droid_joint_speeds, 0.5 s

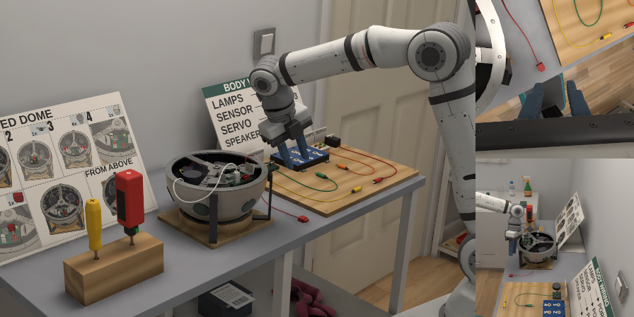R joints -25 18 95 -19 79 -145, 519 137 161, -3 -37 -93, -6 -92 38, 34. Torso joints 387. Base. Camera -700 1089 795, 77 -50 -38, -53 -84 3

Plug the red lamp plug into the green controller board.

[0.40, 0.27, -0.06, 0.70, 0.03, -0.74, 0.69, 0.000, 0.000, 0.000, 0.000]
